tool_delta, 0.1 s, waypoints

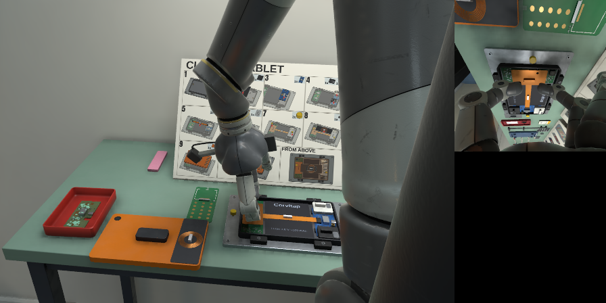R 66 433 609, 25 97 2, 8 -4 100, 26, tips 0 -26 158, 30 124 157, 0 23 161, -30 124 158. Base. Camera 476, 1 46 89, 100 -2 0

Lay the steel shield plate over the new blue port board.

R459491498500500501499t500500500i500501500m500500500r500501500 B500500500
